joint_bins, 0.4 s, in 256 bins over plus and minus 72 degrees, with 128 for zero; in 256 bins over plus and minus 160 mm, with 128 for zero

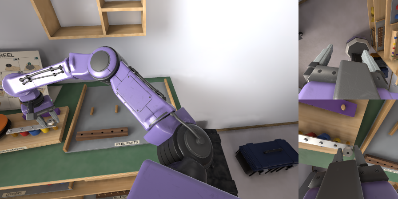R joints 114 26 44 63 -28 -86 77, 634 -257 884, 0 0 -100, -51 -86 0, 38. L joints 165 -12 -11 120 35 -57 -5, 428 276 949, 0 0 -100, 0 -100 0, 94. Torso joints 673. Base. Head -67 44. Camera 82 -75 1393, 28 -66 -70, -92 -39 0

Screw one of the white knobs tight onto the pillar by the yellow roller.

119 134 146 128 116 119 51 102 128 128 128 128 128 128 128 255 128 128 128 128 128 128
